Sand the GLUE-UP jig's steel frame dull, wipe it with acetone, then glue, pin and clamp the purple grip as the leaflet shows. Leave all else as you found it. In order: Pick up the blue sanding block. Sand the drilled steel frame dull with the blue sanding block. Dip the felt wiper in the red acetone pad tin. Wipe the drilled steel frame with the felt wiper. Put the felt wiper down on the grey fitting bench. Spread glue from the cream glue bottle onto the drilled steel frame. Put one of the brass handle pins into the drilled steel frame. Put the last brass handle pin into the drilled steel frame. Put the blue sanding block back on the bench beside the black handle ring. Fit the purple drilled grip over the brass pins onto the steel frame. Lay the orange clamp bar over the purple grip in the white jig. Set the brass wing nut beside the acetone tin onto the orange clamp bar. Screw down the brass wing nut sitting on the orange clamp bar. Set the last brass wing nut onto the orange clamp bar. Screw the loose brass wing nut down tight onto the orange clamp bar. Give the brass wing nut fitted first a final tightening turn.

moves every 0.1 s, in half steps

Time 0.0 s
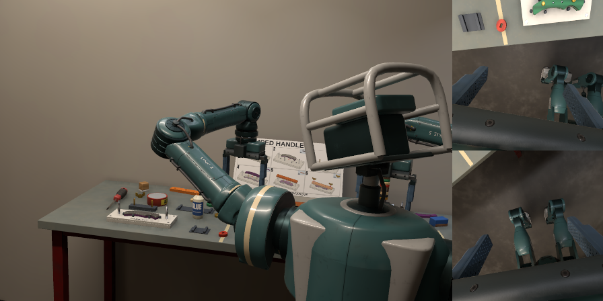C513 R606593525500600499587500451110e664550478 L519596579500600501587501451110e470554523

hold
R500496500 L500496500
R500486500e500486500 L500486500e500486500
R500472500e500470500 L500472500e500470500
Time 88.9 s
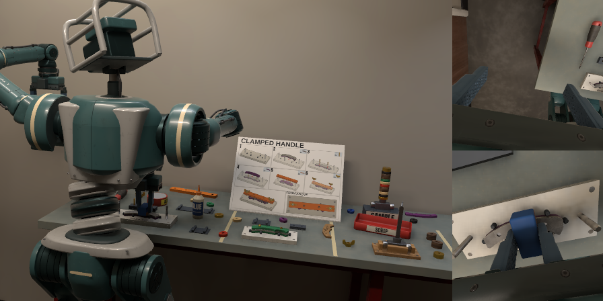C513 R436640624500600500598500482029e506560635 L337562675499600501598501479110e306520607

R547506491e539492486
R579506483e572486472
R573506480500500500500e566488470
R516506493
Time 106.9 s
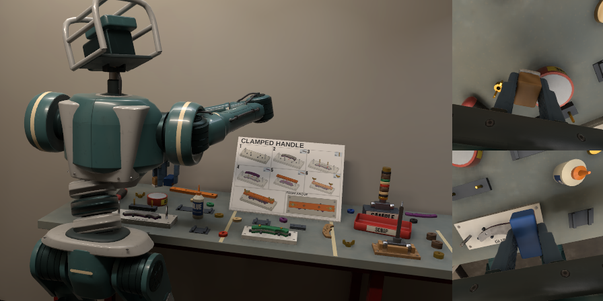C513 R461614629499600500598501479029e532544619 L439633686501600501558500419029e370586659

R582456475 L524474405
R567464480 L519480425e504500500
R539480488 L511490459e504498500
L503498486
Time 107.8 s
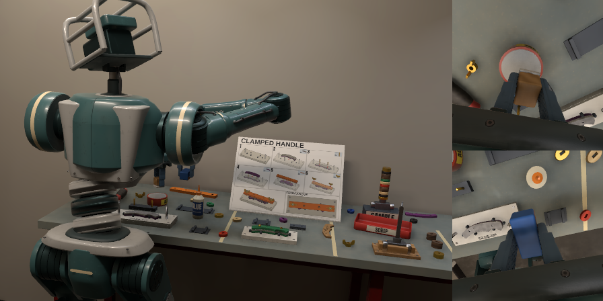C513 R472607625500600500598500479029e544541604 L442629672500600500557500418029e370587658

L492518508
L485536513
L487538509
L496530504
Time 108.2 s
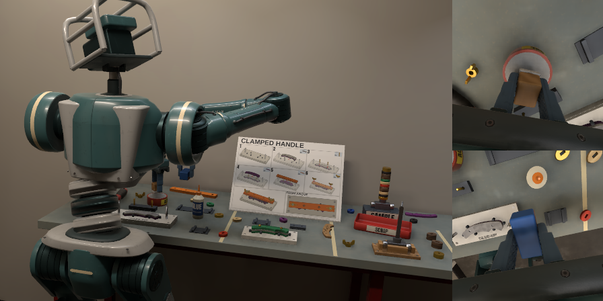C513 R472607625500600500598500479029e544541604 L440636674500600500557500418029e368590657

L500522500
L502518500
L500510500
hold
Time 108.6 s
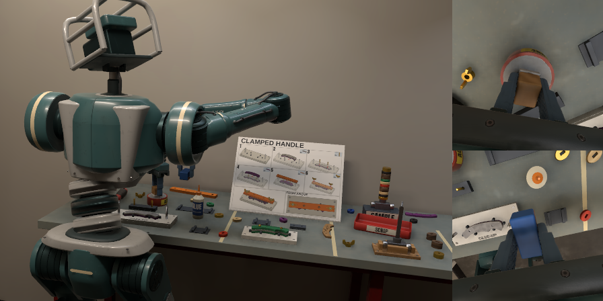C513 R472607625500600500598500479029e544541604 L440639674500600500557500418029e368591656

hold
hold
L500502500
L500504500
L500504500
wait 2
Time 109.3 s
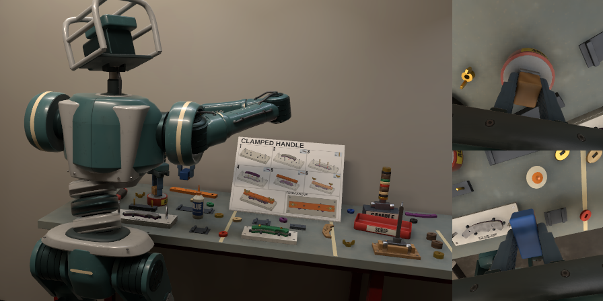C513 R472607625500600500598500479029e544541604 L440639674500600500557500418029e368591656

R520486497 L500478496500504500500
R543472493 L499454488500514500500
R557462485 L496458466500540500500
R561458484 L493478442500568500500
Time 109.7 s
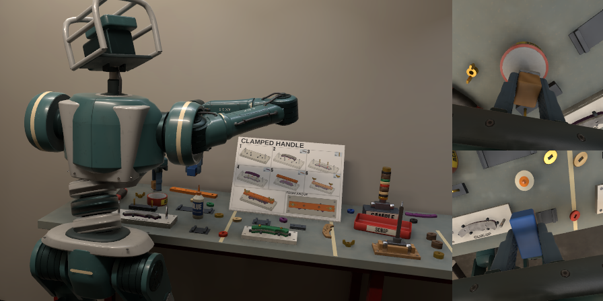C513 R480602623499600500598501479029e550542594 L440632671500600500543500410029e367589658

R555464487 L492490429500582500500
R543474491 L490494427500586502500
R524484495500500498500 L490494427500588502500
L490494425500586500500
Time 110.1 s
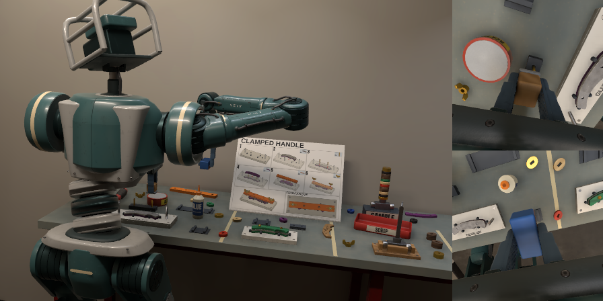C513 R489596621499600500598501479029e554543583 L438631655500600501479501402029e364588658

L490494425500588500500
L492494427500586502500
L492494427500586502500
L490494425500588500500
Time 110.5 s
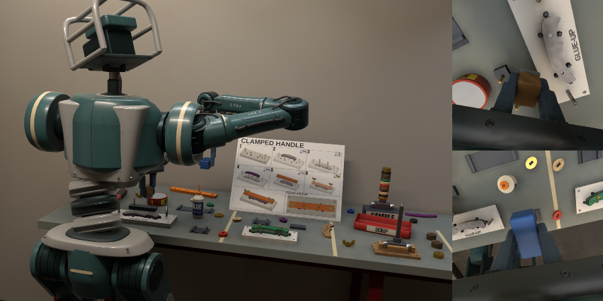C513 R489596621500600500598500479029e554543583 L436629638500600501422501437029e366586659

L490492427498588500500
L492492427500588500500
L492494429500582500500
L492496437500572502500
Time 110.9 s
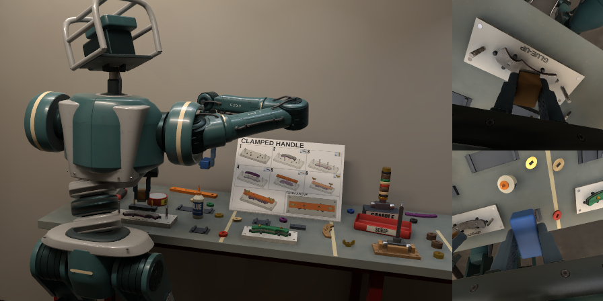C513 R489596621500600500598500479029e554543583 L435628624501600501400501491029e371584659

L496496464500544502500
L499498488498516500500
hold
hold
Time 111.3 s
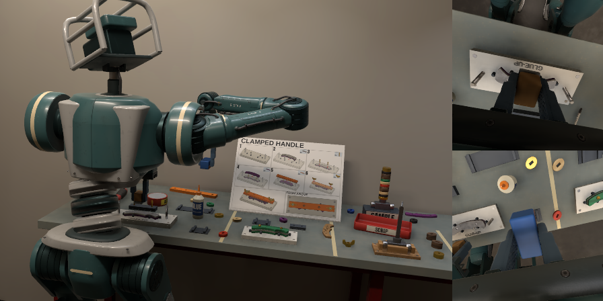C513 R489596621500600500598500479029e554543583 L434627617500600500402500519029e373584659

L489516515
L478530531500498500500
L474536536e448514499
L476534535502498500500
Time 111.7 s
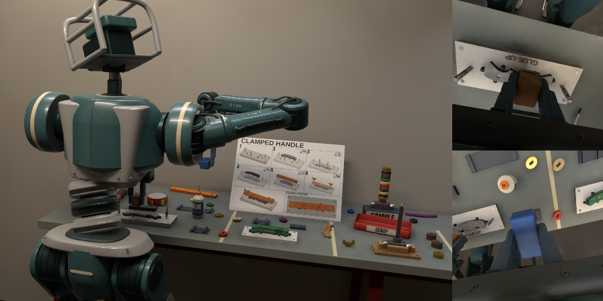C513 R489596621500600500598500479029e554543583 L431632621500600500402500518029e365585659

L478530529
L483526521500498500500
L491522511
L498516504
